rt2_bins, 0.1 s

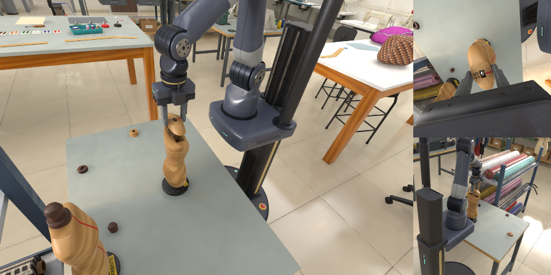R 400 112 1069, 0 0 -100, -100 -2 0, 46. Base. Camera 576 607 1448, -40 -65 -65, -89 45 9

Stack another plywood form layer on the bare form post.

0 128 128 128 128 128 128 156 128 128 128
